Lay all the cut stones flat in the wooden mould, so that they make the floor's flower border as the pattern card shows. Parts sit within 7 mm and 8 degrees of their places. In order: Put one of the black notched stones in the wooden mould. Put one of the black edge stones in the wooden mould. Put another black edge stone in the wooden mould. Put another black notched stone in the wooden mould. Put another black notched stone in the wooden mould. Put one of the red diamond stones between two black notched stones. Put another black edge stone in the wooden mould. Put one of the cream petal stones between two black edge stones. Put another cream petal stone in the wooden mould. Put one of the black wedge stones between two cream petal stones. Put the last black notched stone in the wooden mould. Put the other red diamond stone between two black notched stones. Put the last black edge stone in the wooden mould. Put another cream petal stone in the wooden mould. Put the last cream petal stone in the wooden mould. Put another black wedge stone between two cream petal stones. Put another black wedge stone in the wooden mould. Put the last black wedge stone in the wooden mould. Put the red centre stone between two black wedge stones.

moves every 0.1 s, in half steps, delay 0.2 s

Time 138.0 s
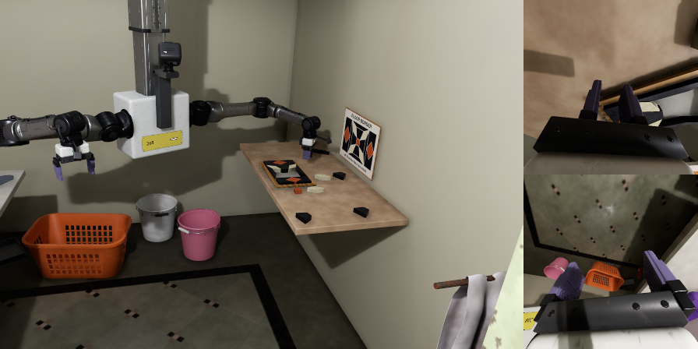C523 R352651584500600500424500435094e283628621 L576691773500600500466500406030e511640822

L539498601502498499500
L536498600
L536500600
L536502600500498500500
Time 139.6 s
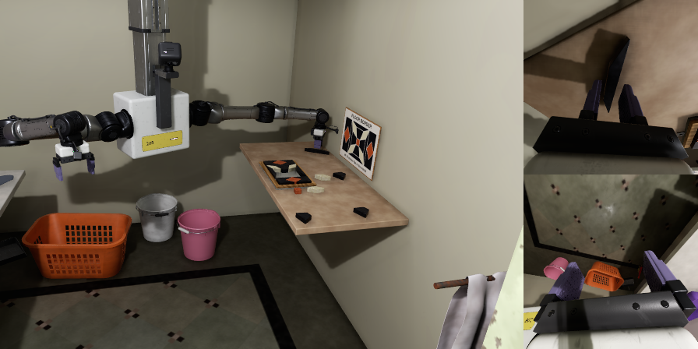C523 R352651584500600500424500435094e283628621 L597696828500600500469500405030e517645811

hold
L500508500
L502516499499502498500
L501522497
L500520500
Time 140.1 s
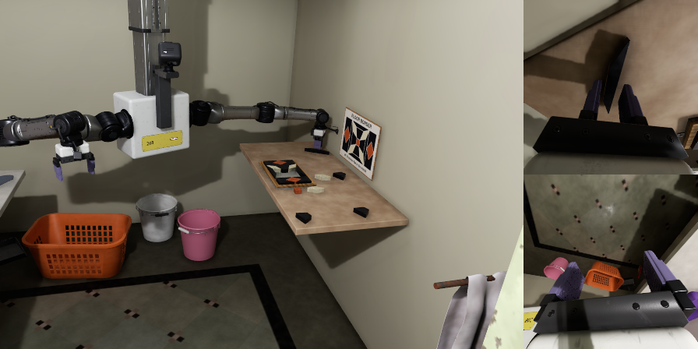C523 R352651584500600500424500435094e283628621 L597698828500600500469500405030e517646811

L500514500
L500508500500500500478
hold
hold
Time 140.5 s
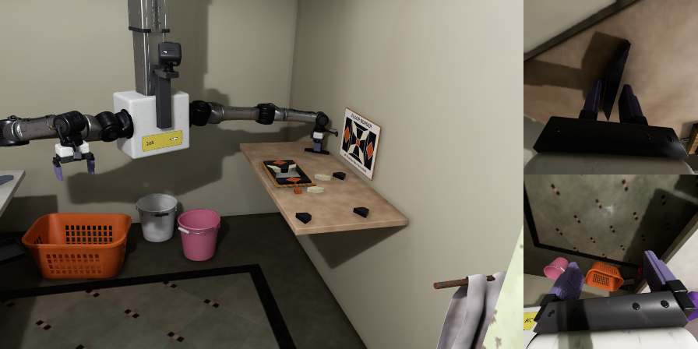C523 R352651584500600500424500435094e283628621 L597701828501600500468500405030e517647810

L500498500
hold
hold
hold
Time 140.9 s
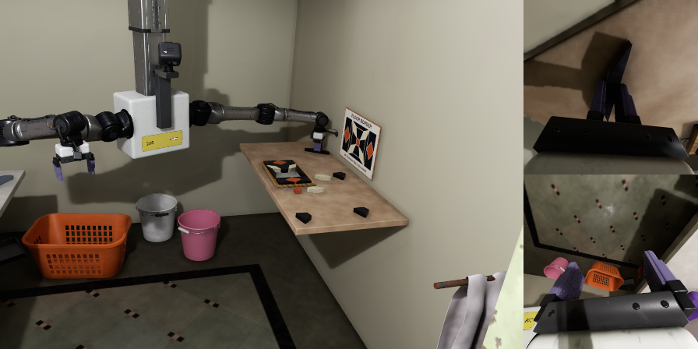C523 R352651584500600500424500435094e283628621 L597701828501600500468500405017e517647810

L501484502
L499468498
L494454487500496500500
L487450469498494501500
L475456441498490501500
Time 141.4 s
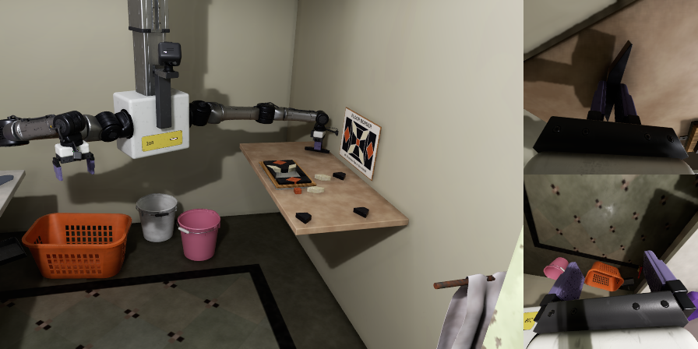C523 R352651584500600500424500435094e283628621 L597697827501600500468500405017e516644813

L463470414500488500500
L455486400501486502500
L453496396498486501500
L454500398498484501500
